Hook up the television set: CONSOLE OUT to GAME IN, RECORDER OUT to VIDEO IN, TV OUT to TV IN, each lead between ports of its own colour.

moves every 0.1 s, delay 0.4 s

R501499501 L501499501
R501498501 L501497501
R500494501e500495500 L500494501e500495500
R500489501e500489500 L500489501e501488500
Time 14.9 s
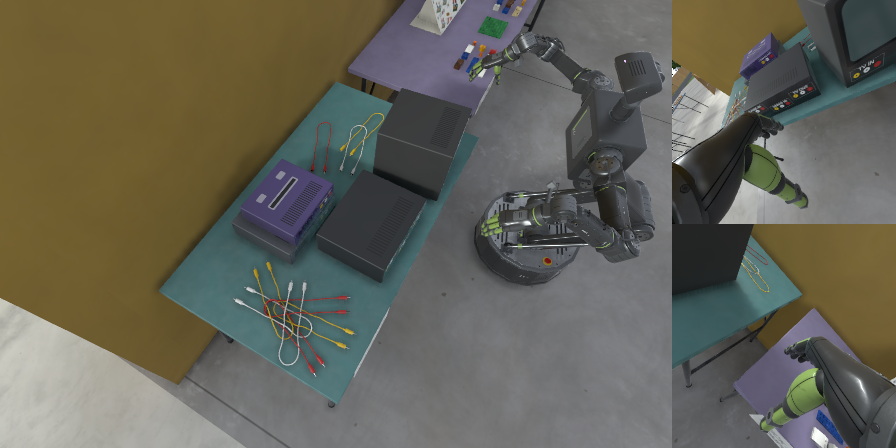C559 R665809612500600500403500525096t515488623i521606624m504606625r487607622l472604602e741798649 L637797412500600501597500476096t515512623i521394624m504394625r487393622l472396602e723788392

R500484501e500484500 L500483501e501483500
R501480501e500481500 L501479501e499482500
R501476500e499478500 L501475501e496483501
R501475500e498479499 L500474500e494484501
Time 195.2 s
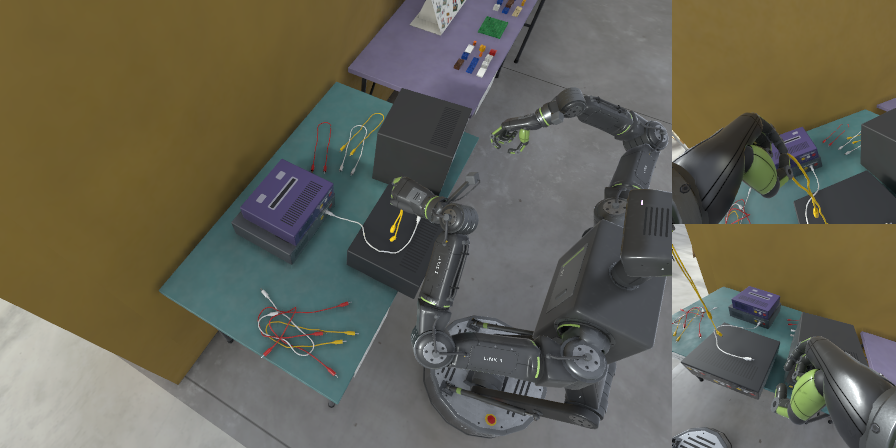C559 R630747455478590463414500551011t518529606i518566608m506543574r490540566l479539560e732733453 L544725401493586551582535454000t517461607i519449609m507455563r489456555l478458550e555739303

L487499533501500500500t502486492i503513490
L489499528501500500500t503484491i504515488
L490500524t503483489i504516487
L492503518501500500500t503481488i504518485
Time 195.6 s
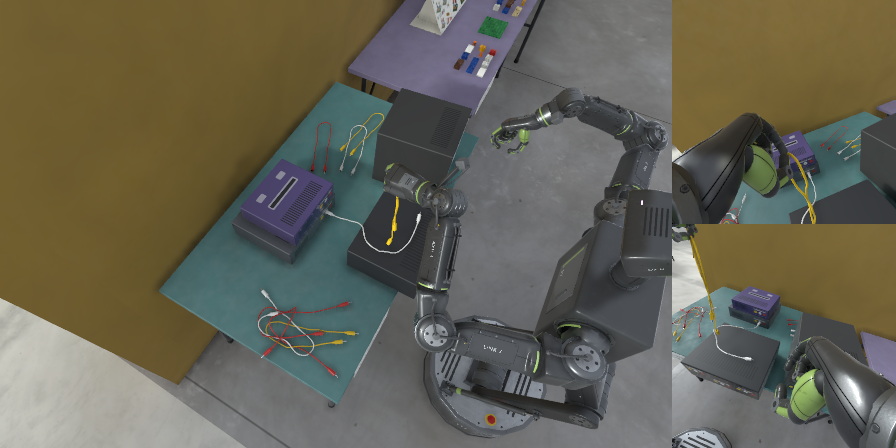C559 R630747455478591463414500551011t518529606i518566608m506543574r490540566l479539560e732733453 L539725416494586551581534453000t517461607i519450609m507455563r489456555l478458550e558736317

L495506512t504480487i505519484
L497505505501500500500t503481488i504518485
Lt502486491i503514489m500500499
Lt502489494i503511492
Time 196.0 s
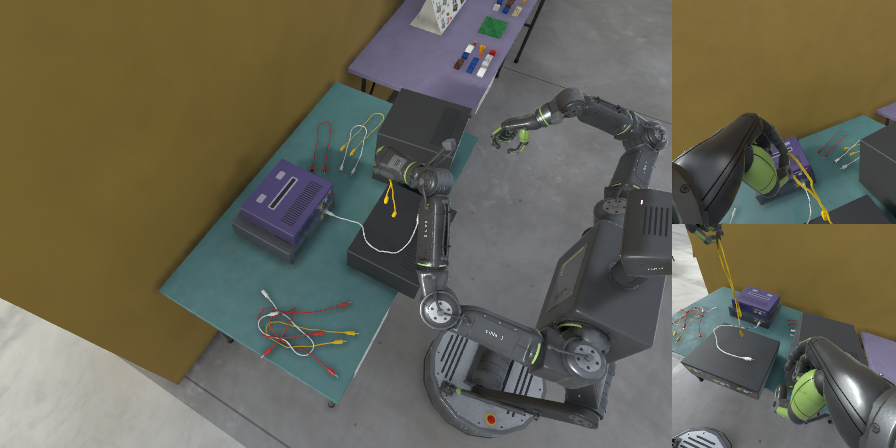C559 R630747455478591463414500551011t518529606i518566608m506543574r490540566l479539560e732733453 L534726429494586551581534453000t517461607i519450609m507455563r489456555l478458550e562734326

Li502511492
hold
Lm500500501
hold
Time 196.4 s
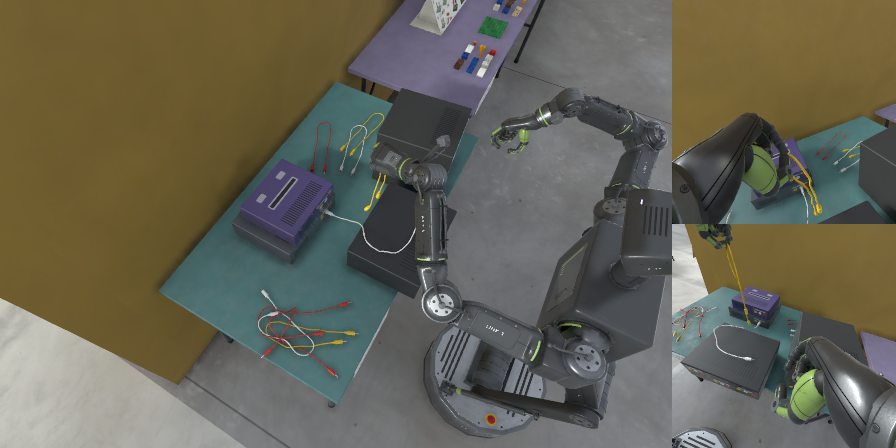C559 R630747455478591463414500551011t518529606i518566608m506543574r490540566l479539560e732733453 L533727431495585552581534453000t517461607i519450609m507455562r489456555l478458550e562735327

hold
hold
L501499498
hold
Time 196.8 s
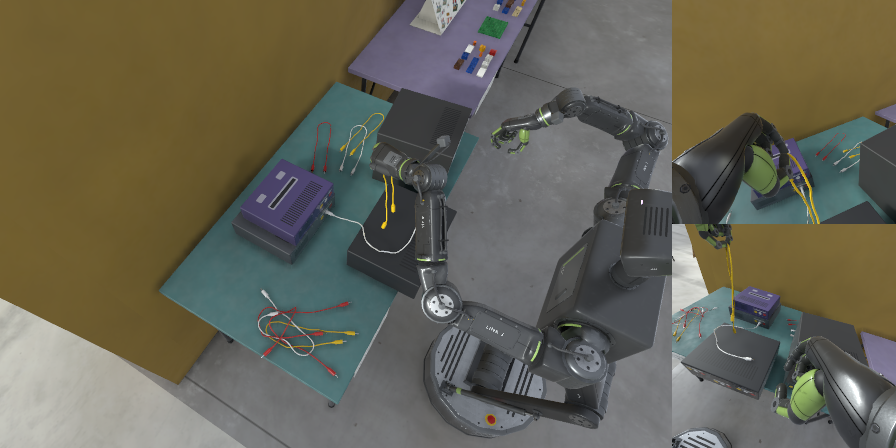C559 R630747455478590463414500551011t518529606i518566608m506543574r490540566l479539560e732733453 L533727431495585552581534453000t517461607i520449609m507455562r489456555l478458550e562735327

hold
hold
hold
hold
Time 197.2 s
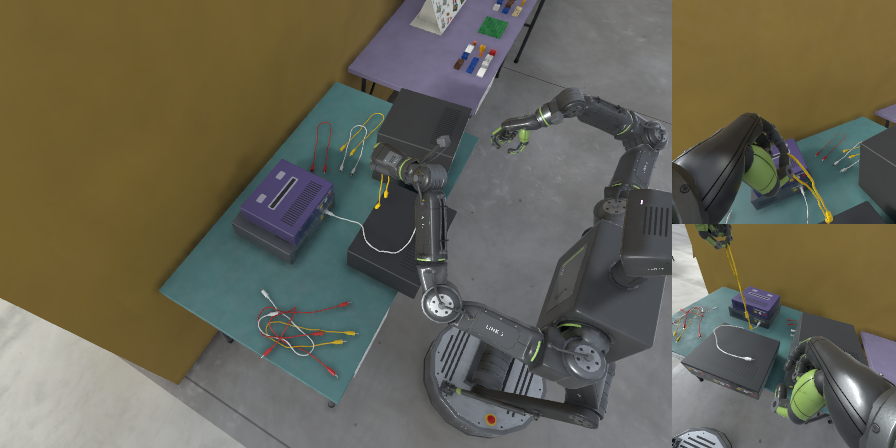C559 R630747455478590463414500551011t518529606i518566608m506543574r490540566l479539560e732733453 L533728431495585552581534453000t517461607i520449609m507455563r489456555l478458550e562735327

hold
hold
hold
hold
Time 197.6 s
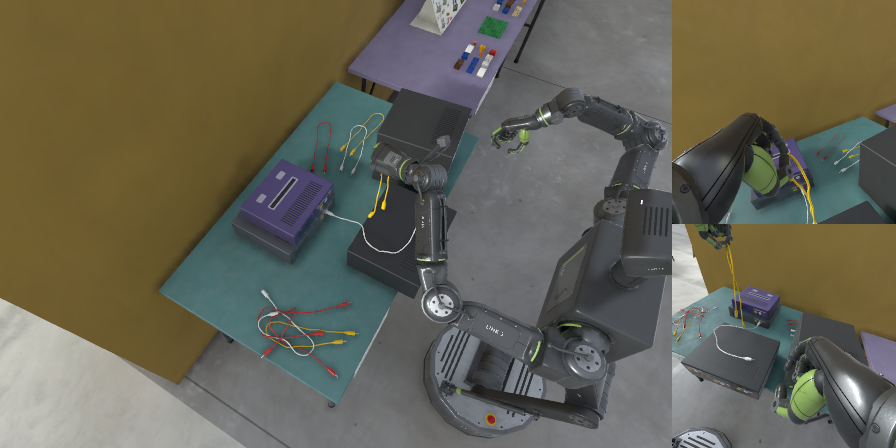C559 R630747455478590463414500551011t518529606i518566608m506543574r490540566l479539560e732733453 L533728431495585552581534453000t517461607i520449609m507455563r489456555l478458550e562735327

hold
hold
hold
hold
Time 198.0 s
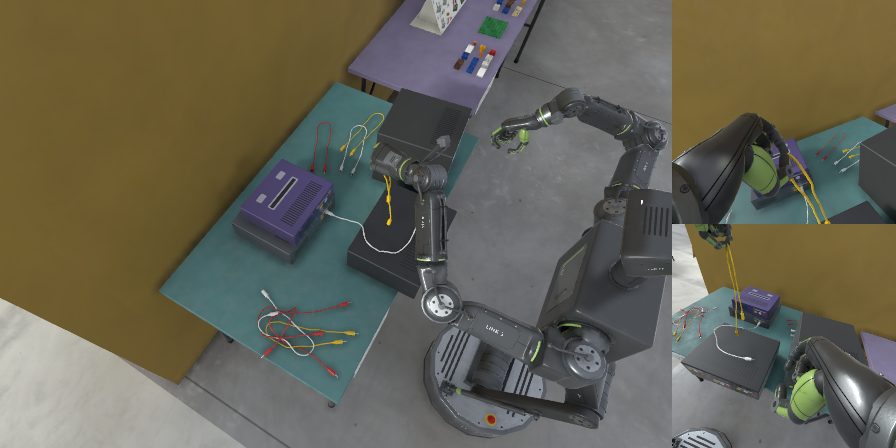C559 R630747455478590463414500551011t518529606i518566608m506543574r490540566l479539560e732733453 L533728431495585552581534453000t517461607i520449609m507455563r489456555l478458550e562735327

hold
hold
hold
hold
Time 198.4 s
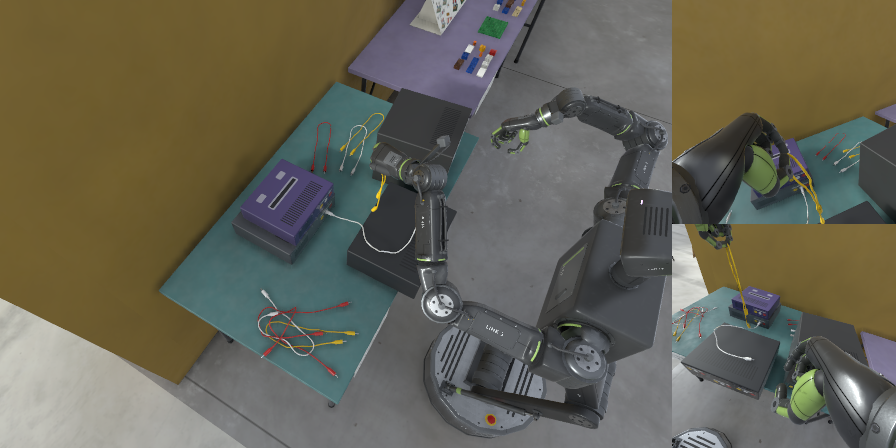C559 R630747455478590463414500551011t518529606i518566608m506543574r490540566l479539560e732733453 L533728431495585552581534453000t517461607i520449609m507455563r489456555l478458550e562735327

hold
hold
hold
hold
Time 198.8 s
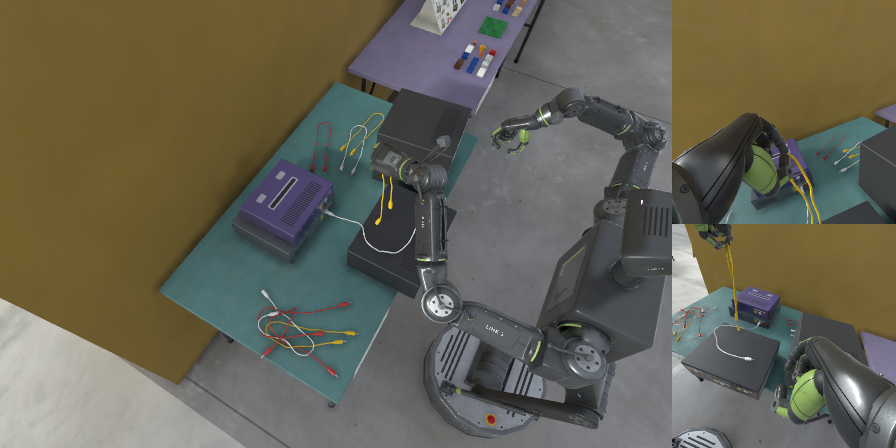C559 R630747455478590463414500551011t518529606i518566608m506543574r490540566l479539560e732733453 L533728431495585552581534453000t517461607i520449609m507455563r489456555l478458550e562735327

hold
hold
hold
L504504497
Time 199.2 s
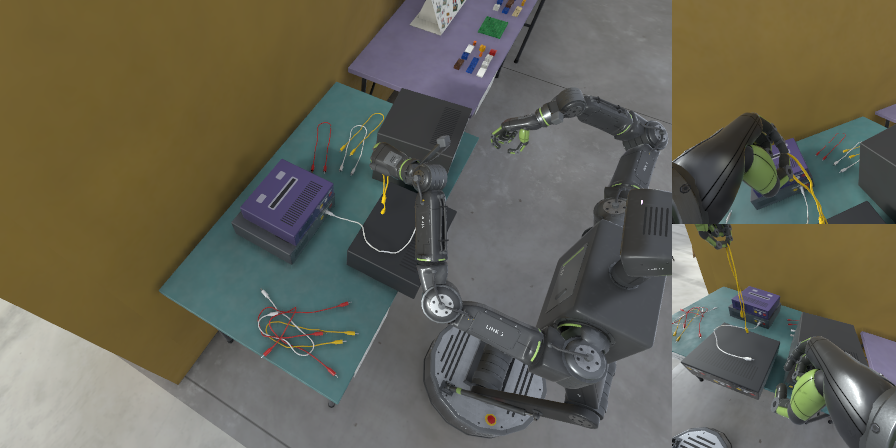C559 R630747455478591463414500551011t518529606i518566608m506543574r490540566l479539560e732733453 L533728431495585552581534453000t517461607i520449609m507455563r489456555l478458550e562735327

L508510496499500499500
L512515494498499499500
L516518491498499499500e496508493
L522523487497499498500
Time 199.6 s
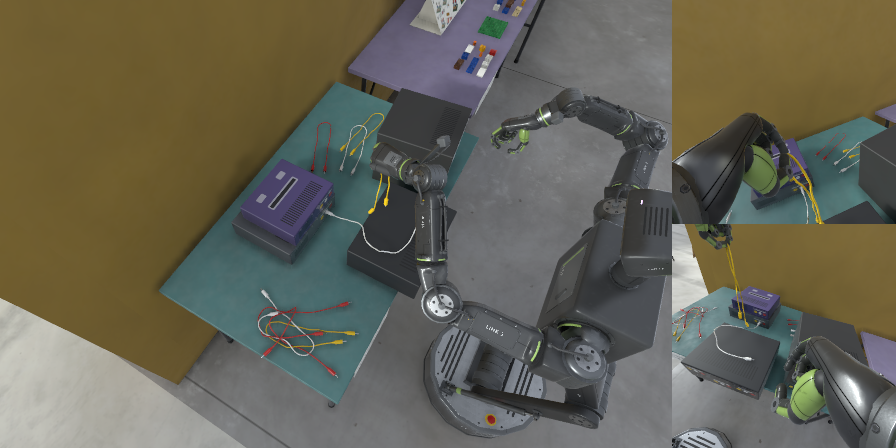C559 R630747455478590463414500551011t518529606i518566608m506543574r490540566l479539560e732733453 L533728431495585552581534453000t517461607i520449609m507455563r489456555l478458550e562735327

L527527484496500497500i502512491
L528528483495500498500
L529528483495499498500t502486492i503513490
L530528482495499497500t502485490i503515488
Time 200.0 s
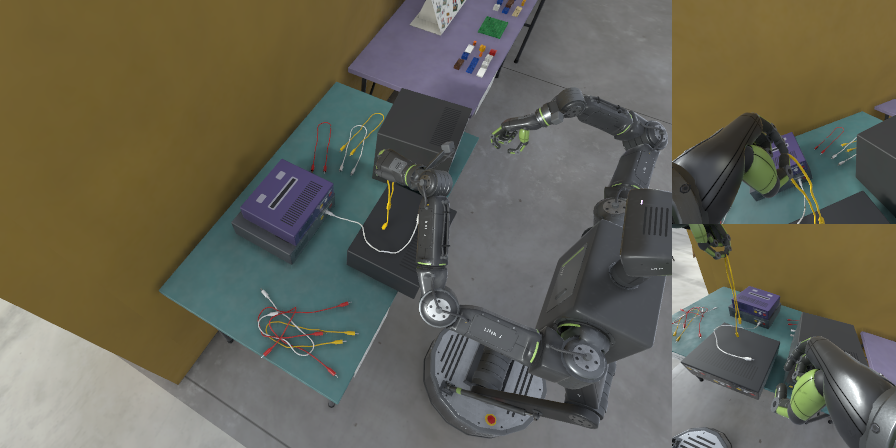C559 R630747455478590463414500551011t518529606i518566608m506543574r490540566l479539560e732733453 L539736428495587550582532453000t517461607i520449609m507455563r489456555l478458550e560740324

L530528482495500497500t503483489i504517487
L530528482495500498500t503481488i504518485
L530528482496500498500t504480487i505519484e500512494
L530528482496500498500
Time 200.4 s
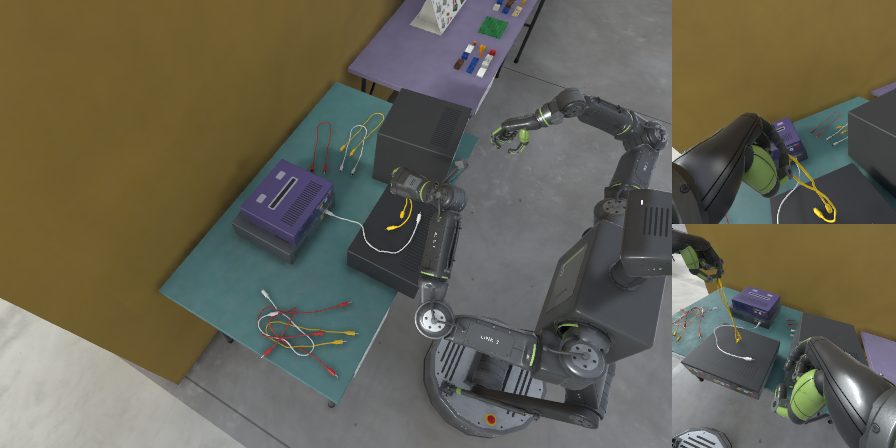C559 R630747455478590463414500551011t518529606i518566608m506543574r490540566l479539560e732733453 L552748421498590544584526452000t517461607i519449609m507455563r489456555l478458550e559748319

L529528483496499498500
L529529483495499497500
L529529483495500497500
L528529483496500498500t503481488i504518486
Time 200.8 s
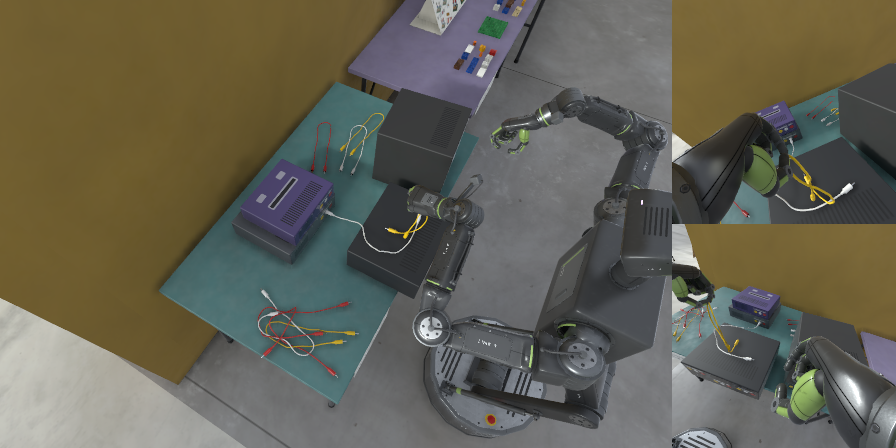C559 R630747455479590463414500551011t518529606i518566608m506543574r490540566l479539560e732733453 L565761414500592538585520451000t517461607i519450609m507455563r489456555l478458550e559754316

L528530483496500498500t503482488i504517486
L527530484495500498500t502487492i503513490m500499499
L527531484495500498500t502489494i503511492e506515501
L527531484496500497500e507515500
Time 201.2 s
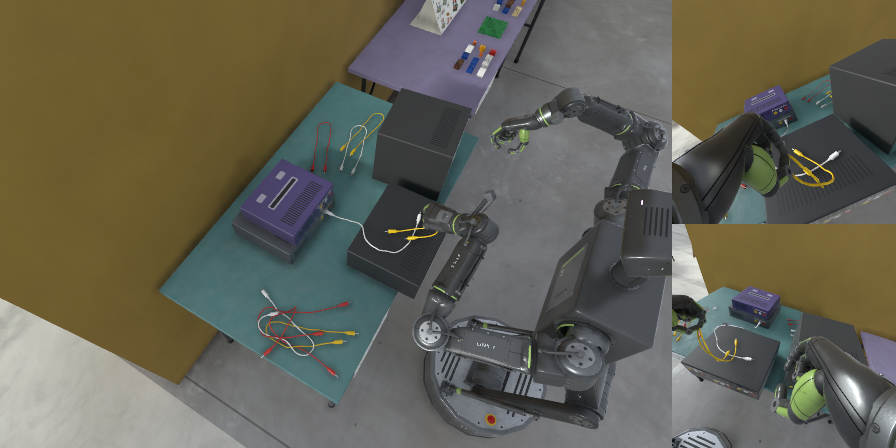C559 R630747455478590463414500551011t518529606i518566608m506543574r490540566l479539560e732733453 L576773407503594533586515451000t517461607i519450609m507455563r489456555l478458550e561760316

L526531484496500497500t502489494
L525532485495500498500m500501501
L525533486495500498500
L524535487495500497500
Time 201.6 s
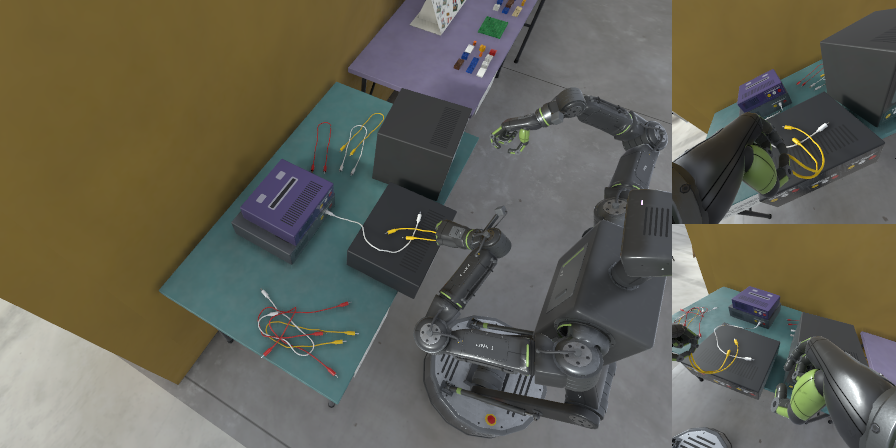C559 R630747455478590463414500551011t518529606i518566608m506543574r490540566l479539560e732733453 L588787400505596527586509450000t517461607i519450609m507454562r489456555l478458550e563768315

L521535487495500497500e510517498
L516533489496500498500e508514497
L512528492497500499500t502488493i503512491e507512497
L508523495t502489494i503511492e506510497
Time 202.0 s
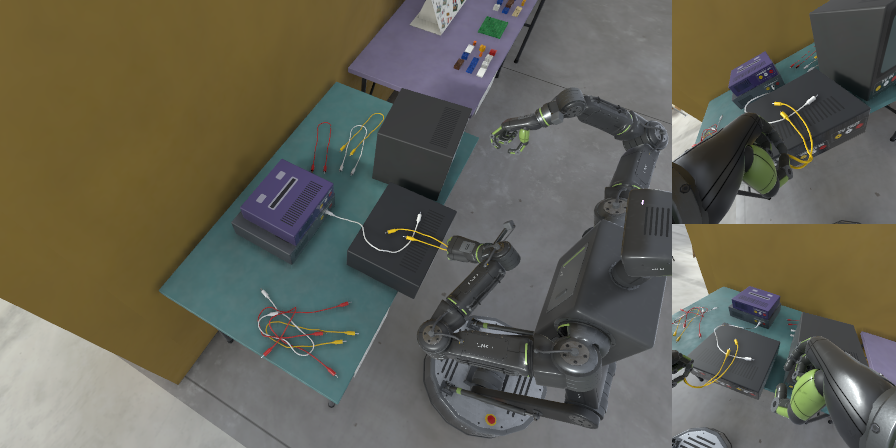C559 R630747455478591463414500551011t518529606i518566608m506543574r490540566l479539560e732733453 L599801393508598520586503450000t517461607i519450609m507455563r489456555l478458550e567776315

L504516497r500500501
L502509498t501494496i501505495m500500502r501502502l501500501
L501502499500500499500t501504500i500494498m499500505r501504504l501502505
Lt501509499i499486499m499502508r500501506l501502508
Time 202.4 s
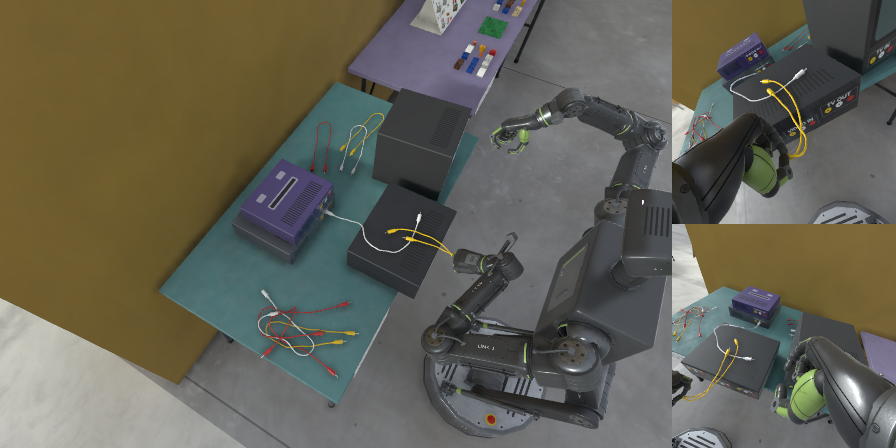C559 R630747455478590463414500551011t518529606i518566608m506543574r490540566l479539560e732733453 L607817388511598514586497450000t517461607i519450609m507455563r489456555l478458550e572784313

Lt500511500i498486500m500501508r500501505
Lt500508500
Lt500503500i499497500m500500504r500500502l500500502
Lr500500502
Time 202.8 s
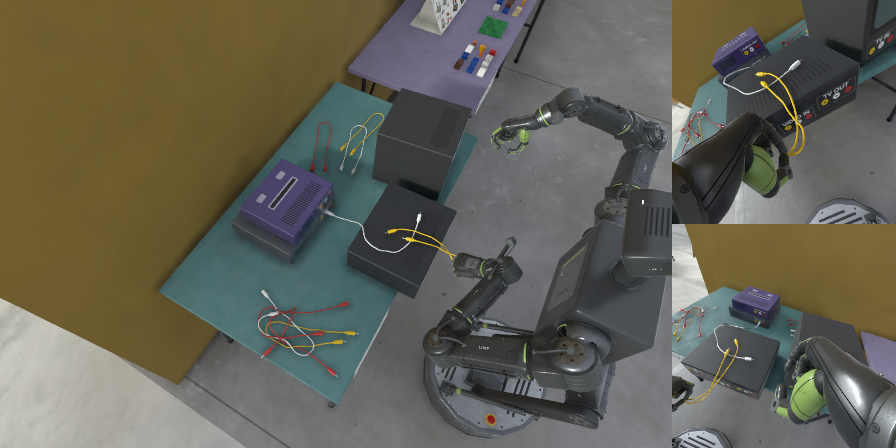C559 R630747455478590463414500551011t518529606i518566608m506543574r490540566l479539560e732733453 L608821388512598514586497450000t517461607i519448608m507455565r490459558l478459552e572785313

Lt500499500i500501500r500500502
L499498499r500500502
Lr500500502
L499497499
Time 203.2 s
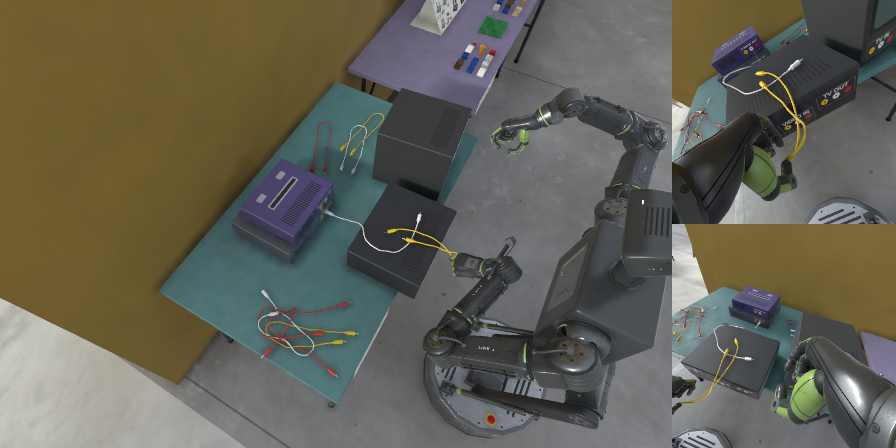C559 R630747455478590463414500551011t518529606i518566608m506543574r490540566l479539560e732733453 L608821388512598514586496450012t517472606i517434608m506457574r490459563l478461559e572785312

L498496500
L497493500
L497491501
L497486501
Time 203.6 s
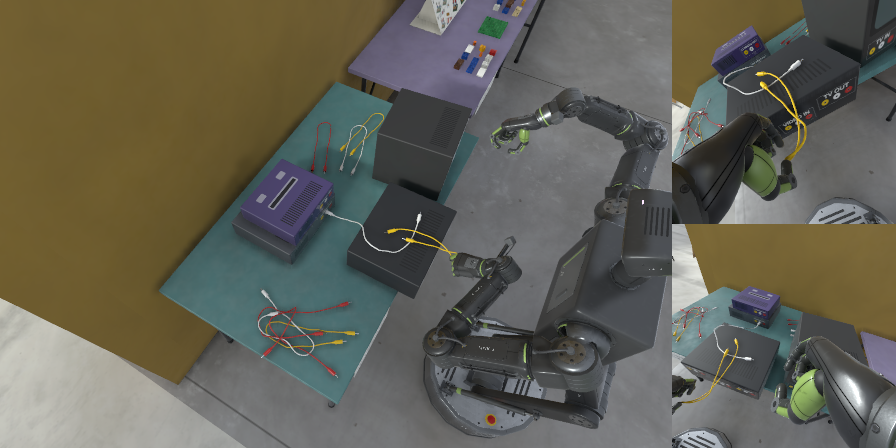C559 R630747455478590463414500551011t518529606i518566608m506543574r490540566l479539560e732733453 L608821388512598513586496450011t517471607i517435608m506457574r490459566l478461559e572785312

L498480500
L499475499e495488510
L500473499e492481513
L501476499e490477512
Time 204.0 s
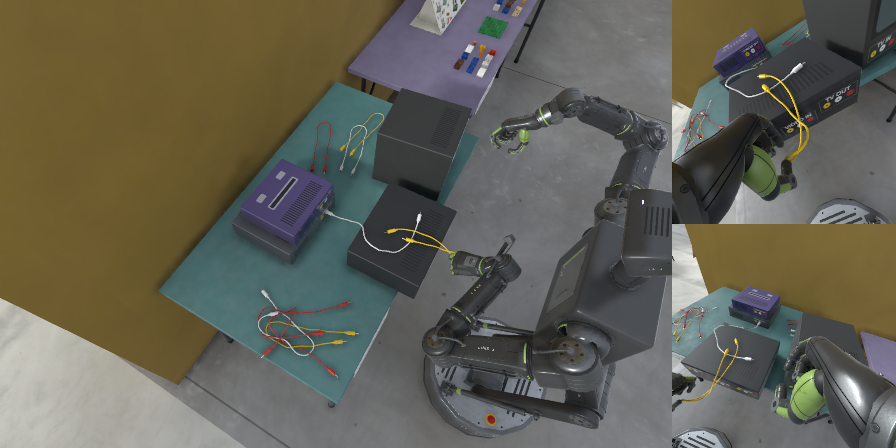C559 R630747455478590463414500551011t518529606i518566608m506543574r490540566l479539560e732733453 L607818389512598514587496450011t517471607i517435608m506457574r490459566l478461559e572784313

L500481499e491477510
L500490499e495486506
L500496498
hold
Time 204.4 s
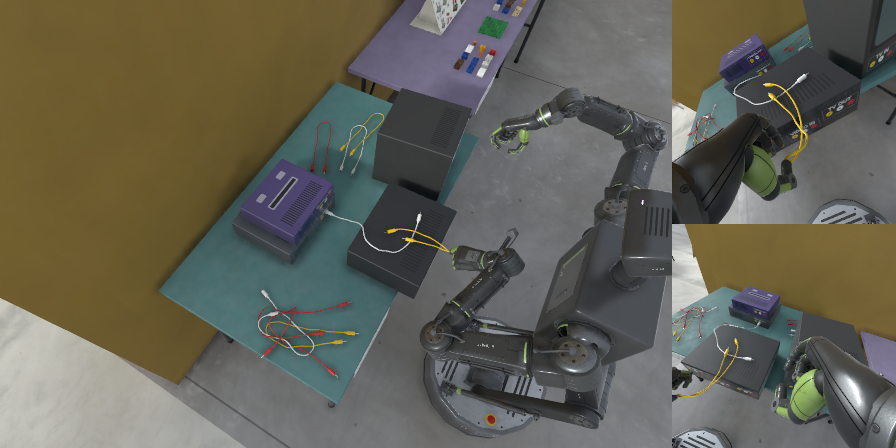C559 R630747455478591463414500551011t518529606i518566608m506543574r490540566l479539560e732733453 L606808389512598514587496450011t517471607i517435608m506457574r490459566l478461559e569779316

hold
hold
hold
hold
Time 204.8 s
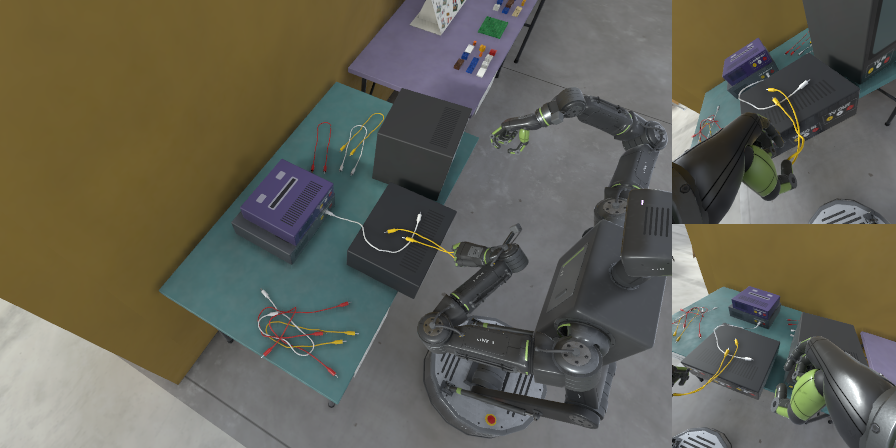C559 R630747455478590463414500551011t518529606i518566608m506543574r490540566l479539560e732733453 L606804389512598514587496450010t517471607i517435608m506457574r490459566l478461559e567772319

L500500500
hold
hold
hold
